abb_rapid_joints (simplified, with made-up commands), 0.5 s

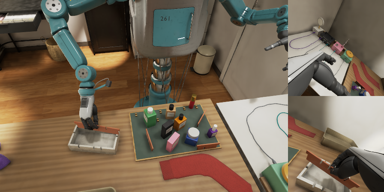R joints 83 70 -117 97 -158 32 -77, 499 -417 120, 14 16 -98, 92 -39 7, 0, tips 16 41 124, 23 54 125, 5 54 125. L joints -17 42 41 121 76 -69 73, 403 401 308, 43 -81 -41, -68 -58 44, 96, tips 15 12 123, 21 -106 124, 4 -106 125. Torso joints 389. Base. Camera 983 -286 802, -67 11 -74, 16 99 0
T_ROB_R: MoveAbsJ [82.6,69.7,-117.2,97.3,-157.6,31.7,-77.1], v10, fine, tool0;
T_ROB_R: g_MoveTo 0.0;
T_ROB_R: Set_thumb [15.8,41.2,123.9];
T_ROB_R: Set_index [22.7,53.6,124.6];
T_ROB_R: Set_middle [5.0,54.4,125.4];
T_ROB_L: MoveAbsJ [-17.3,42.1,40.9,121.4,75.6,-68.8,73.3], v10, fine, tool0;
T_ROB_L: g_MoveTo 96.0;
T_ROB_L: Set_thumb [15.1,12.0,123.1];
T_ROB_L: Set_index [21.2,-105.6,124.2];
T_ROB_L: Set_middle [4.0,-106.2,125.3];
Set_torso [389.4];
Set_base [0.0,0.0,0.0];

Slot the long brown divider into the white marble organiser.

T_ROB_R: MoveAbsJ [76.9,70.7,-112.8,91.1,-155.9,21.5,-85.9], v50, fine, tool0;
T_ROB_R: Set_thumb [20.4,72.2,107.9];
T_ROB_R: Set_index [19.1,34.0,114.5];
T_ROB_R: Set_middle [5.0,42.4,119.4];
Set_base [-0.1,-0.2,0.0];
